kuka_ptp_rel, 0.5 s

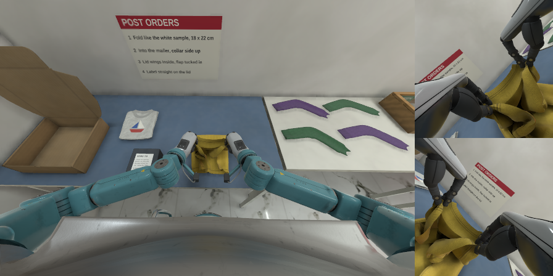R joints 24 37 -67 121 -28 -60 71, 432 -84 108, 47 12 -87, 84 22 49, 0, tips 15 35 125, 22 47 125, 4 48 126. L joints 26 34 -69 119 -28 -62 71, 432 61 107, 47 -13 -87, -84 23 -49, 0, tips 14 -37 125, 22 -50 126, 2 -47 125. Torso joints 375. Base. Camera 117 1 619, 56 1 -83, 1 -100 0

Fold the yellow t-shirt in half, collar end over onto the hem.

R: PTP_REL {A1 -6.23, A2 -0.09, A3 -1.37, A4 -4.34, A5 -15.67, A6 4.58, A7 9.50}
R: GRIP(0.3)
L: PTP_REL {A1 -6.07, A2 -0.11, A3 -1.98, A4 -4.30, A5 -16.47, A6 4.32, A7 10.07}
